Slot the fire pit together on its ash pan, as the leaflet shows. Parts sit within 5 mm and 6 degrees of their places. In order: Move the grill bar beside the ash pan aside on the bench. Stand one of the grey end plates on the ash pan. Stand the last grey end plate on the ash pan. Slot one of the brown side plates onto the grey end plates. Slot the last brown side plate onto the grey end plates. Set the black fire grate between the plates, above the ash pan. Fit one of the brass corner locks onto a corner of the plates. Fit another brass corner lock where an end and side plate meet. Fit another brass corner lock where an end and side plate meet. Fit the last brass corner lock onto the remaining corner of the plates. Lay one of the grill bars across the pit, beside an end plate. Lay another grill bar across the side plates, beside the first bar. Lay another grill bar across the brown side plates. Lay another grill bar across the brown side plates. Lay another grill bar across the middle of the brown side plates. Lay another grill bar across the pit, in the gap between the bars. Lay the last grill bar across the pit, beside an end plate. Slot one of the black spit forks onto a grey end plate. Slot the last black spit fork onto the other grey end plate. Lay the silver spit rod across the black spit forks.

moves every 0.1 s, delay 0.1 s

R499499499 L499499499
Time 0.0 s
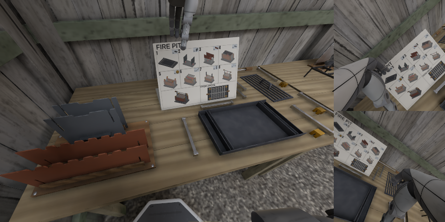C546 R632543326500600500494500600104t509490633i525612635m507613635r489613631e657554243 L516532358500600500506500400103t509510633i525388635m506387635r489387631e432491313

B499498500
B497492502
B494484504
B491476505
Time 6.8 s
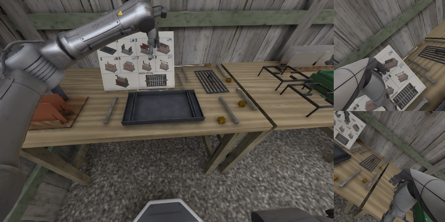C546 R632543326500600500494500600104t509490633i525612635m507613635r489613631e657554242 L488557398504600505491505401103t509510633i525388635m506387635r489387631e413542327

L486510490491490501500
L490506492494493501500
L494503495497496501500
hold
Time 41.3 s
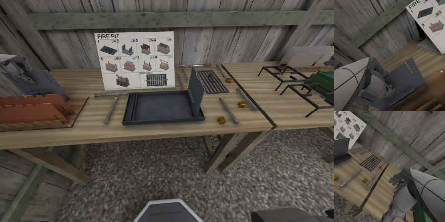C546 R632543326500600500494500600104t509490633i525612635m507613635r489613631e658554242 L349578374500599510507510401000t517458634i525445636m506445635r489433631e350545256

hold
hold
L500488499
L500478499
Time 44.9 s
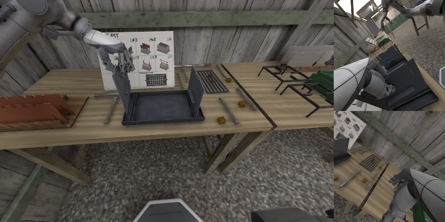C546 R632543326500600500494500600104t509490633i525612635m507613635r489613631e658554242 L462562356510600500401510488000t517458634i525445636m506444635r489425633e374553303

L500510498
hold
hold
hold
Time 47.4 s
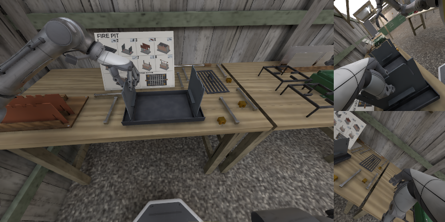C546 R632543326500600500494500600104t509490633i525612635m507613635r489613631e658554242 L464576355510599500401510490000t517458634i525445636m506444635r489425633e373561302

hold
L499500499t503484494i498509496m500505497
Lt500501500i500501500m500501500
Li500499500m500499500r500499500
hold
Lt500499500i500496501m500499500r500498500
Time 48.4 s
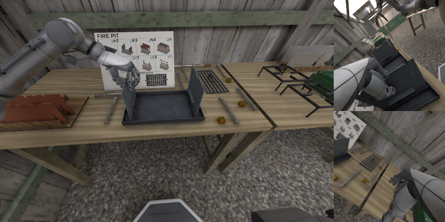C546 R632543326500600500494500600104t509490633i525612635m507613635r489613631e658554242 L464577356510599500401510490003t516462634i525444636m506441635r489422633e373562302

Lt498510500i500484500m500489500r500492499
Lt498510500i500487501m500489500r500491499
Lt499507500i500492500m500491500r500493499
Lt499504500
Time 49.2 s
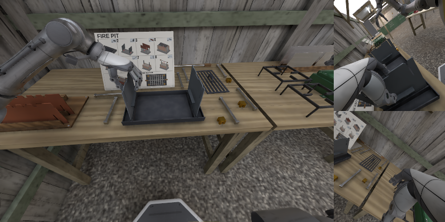C546 R632543326500600500494500600104t509490633i525612635m507613635r489613631e658554242 L464577356510599500401510490040t514478634i525421635m506422635r489410631e373562302

L499498499r500503500
L499493499r500503500
L499485499r500503500e503489504
L500475499e502485504
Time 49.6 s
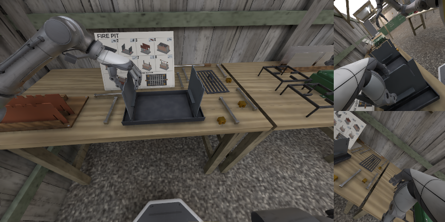C546 R632543326500600500494500600104t509490633i525612635m507613635r489613631e658554242 L464575356510599500401510490040t514478634i525421635m506422635r489414631e374561302

L500467498r500502500e506481507
L499462498r500503500e506480507
L499462499r500503500e507480507
L499468499r500503500e507482507
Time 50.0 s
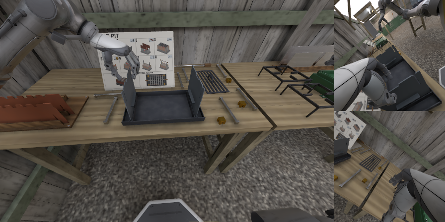C546 R632543326500600500494500600104t509490633i525612635m507613635r489613631e658554242 L464561355510599500401510490040t514478634i525421635m506422635r489417631e375553304

L499474499r500503500
L499483499r500503500
hold
hold
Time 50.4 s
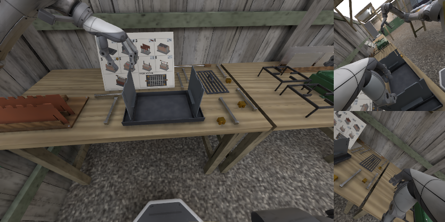C546 R632544326500600500494500600104t509490633i525612635m507613635r489613631e658554242 L464552356510599500401510490040t514478634i525421635m506422635r489420631e377548306

hold
hold
B500500501
B499497509
B498492523
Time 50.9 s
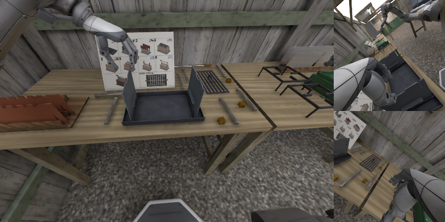C546 R632544326500600500494500600104t509490633i525612635m507613635r489613631e658554242 L464552356510599500401510490040t514478634i525421635m506422635r489421631e377547306

B498486540
B497481553
L500499499 B496477563
B496475568
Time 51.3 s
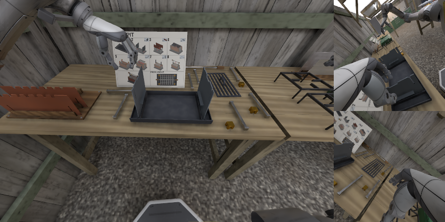C546 R632544326500600500494500600104t509490633i525612635m507613635r489613631e657554239 L465552356510599500401510490040t514478634i525421635m506422635r489421631e378547309

B497475569
B497477565
B497480556
B497484544
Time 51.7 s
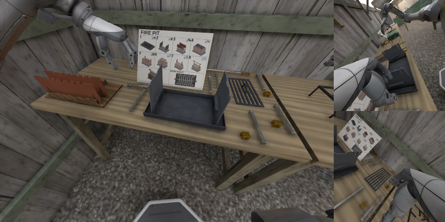C546 R632544326500600499494500600104t509490633i525612635m507613635r489613631e657554239 L464552356510599500401510490040t514478634i525421635m506422635r489421631e377547309

R498498498 B498490530
hold
hold
hold
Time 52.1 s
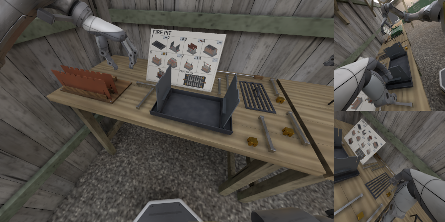C546 R632544326500600500494500600104t509490633i525612635m507613635r489613631e657554243 L464552356510599500401510490040t514478634i525421635m506422635r489421631e376547306

hold
hold
L491500502500496500500t500499500i500501500m500502500r500502500
L480502507500492500500t501496500i500504500m500505500r500505500
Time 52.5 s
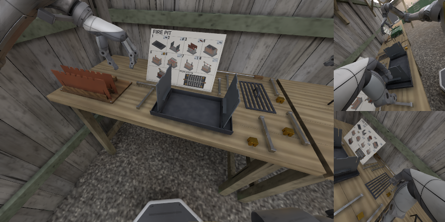C546 R632544326500600500494500600104t509490633i525612635m507613635r489613631e658554242 L464552356510599500401510490040t514478634i525421635m506422635r489421631e377547306

L469504511500488500500
L462505514501485500500t501496500i500504500
L459505516501482500500t500494499
L457505517500481500500t500500501i500500501
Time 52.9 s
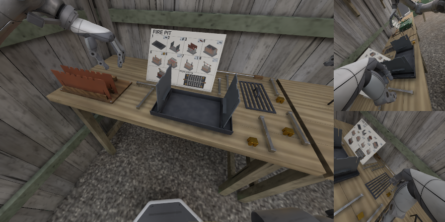C546 R632544326500600500494500600104t509490633i525612635m507613635r489613631e658554242 L451554362510599503405510471031t515473634i525426635m506426635r489426631e371548300

L456506517500481500500t500499500i500501500
L456506517501482500500t500501500i500501500
L457506518501482500500i500501500
L456506518500481501500
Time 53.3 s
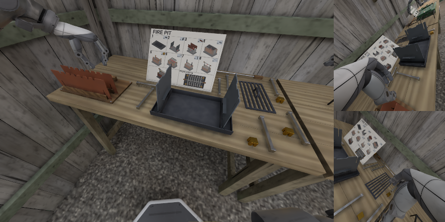C546 R632544326500600500494500600104t509490633i525612635m507613635r489613631e658554242 L432557370510599505417511446029t515472634i525427635m506427635r489426631e364548291

L457506517500481501500e492496487
L457506517501481501500e493496488
L457505517501481501500e494498489
L457506518501481501500
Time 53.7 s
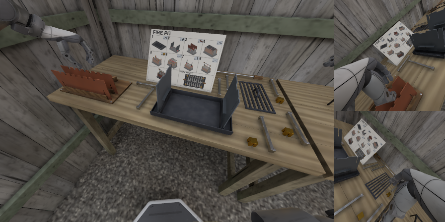C546 R632544326500600500494500600104t509490633i525612635m507613635r489613631e658554242 L414560378507599507435510425029t515472634i525427636m506427635r489426631e360547284

L457505518501481500500
L458508517500482500500
L463515515501484501500
L470523512501487501500
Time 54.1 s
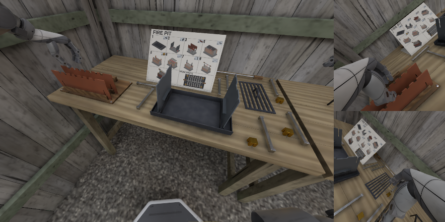C546 R632544326500600500494500600104t509490633i525612635m507613635r489613631e658555242 L396564386505599509458510410029t515472634i525427636m506427635r489426631e358548281

L482525507500492501500
L493522502
L499513500
L501504499501500500500
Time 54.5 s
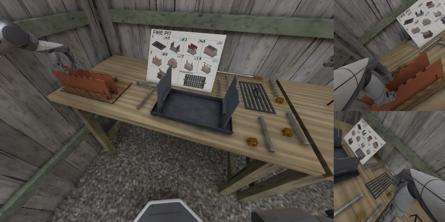C546 R632544326500600500494500600104t509490633i525612635m507613635r489613631e658555242 L389574389503600509467510406029t515472634i525427636m506427635r489426631e358552280

hold
hold
L499510499t500499500i500503500m501501500r500502500
L499522499500499500500t501496500i500506500m501505500r500505500
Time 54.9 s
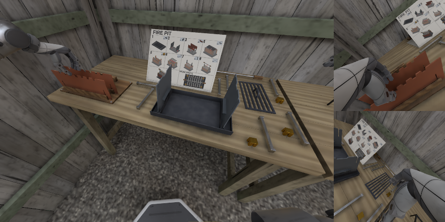C546 R632544326500600500494500600104t509490633i525612635m507613635r489613631e658555242 L389574389504599510467511406029t515472634i525427636m506427635r489426631e357553279

L499531499i500506500m500505500r500505500
L500532499i500506500m500505500r500505500
L500529498t500497501i500506500m500505500r500505500e499511498
L500522498i500506500m500505500r500505500e499508497
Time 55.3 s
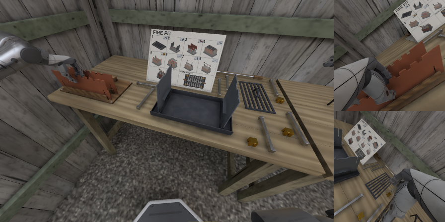C546 R632544326500600500494500600104t509490633i525612635m507613635r489613631e658555242 L389587389504599510468510406018t515468634i525434636m507432635r489432631e357558278

L500512499t501496500i500506500m500505500r500505500e500503500
Lt501494500i500506500m500505500r500505500e501502502
Lt501494500i500506500m500505500r500505500
Lt501495500m500505500r500505500
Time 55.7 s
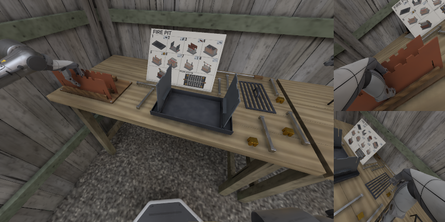C546 R632543326500600500494500600104t509490633i525612635m507613635r489613631e658554242 L389592389503599510468510406006t516463635i525441636m507439635r489439632e356559277

Lt501494500i500502499m500505500r500505500
Lt501496500m500504500
Lt501489496i498509497m500502498r500506500
Lt502478490i497516494m499505496r500504498
